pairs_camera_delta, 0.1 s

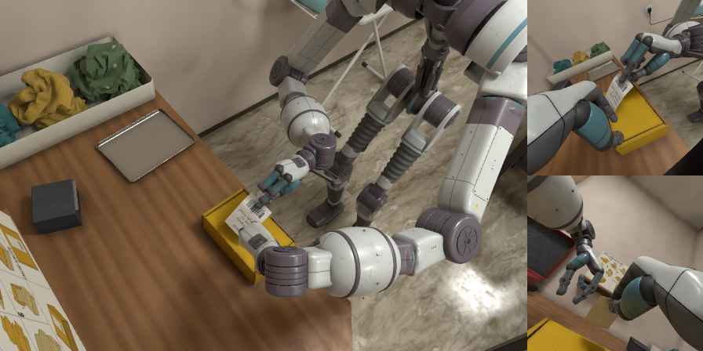R -7 71 1082, -71 70 -1, -25 -26 -93, 0, tips 21 49 153, 25 64 155, 9 55 79. L -4 193 1042, 6 45 89, 65 66 -38, 11, tips 22 -36 153, 23 -80 155, 9 -54 93. Base. Camera 1895, 10 -57 -82

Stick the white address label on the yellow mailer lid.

R: position x=-2 y=+0 z=-1 rotation rx=+0.0 ry=+0.0 rz=-0.2 thumb thumb_x=+2 thumb_y=+12 thumb_z=-4 index index_x=+2 index_y=-13 index_z=-5 middle middle_x=+0 middle_y=+0 middle_z=+0 | L: position x=-1 y=+0 z=+0 grip=+1 thumb thumb_x=+0 thumb_y=+0 thumb_z=+0 index index_x=+1 index_y=+0 index_z=+0 middle middle_x=-1 middle_y=+0 middle_z=+0 | base forward=+0 left=+0 turn_left=+0.0
